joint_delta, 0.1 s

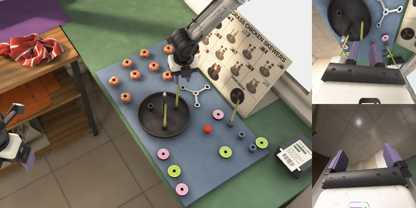R joints 75 5 -89 63 -103 83 -122, 598 19 396, 0 0 -100, 0 100 0, 94. L joints -31 85 -38 125 31 -45 82, 148 429 231, 0 1 -100, -34 94 0, 30. Torso joints 635. Base. Camera 917 436 1219, -54 -7 -84, -13 99 0

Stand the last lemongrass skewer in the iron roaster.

R500500500501500500500500 L493558497452557588470500
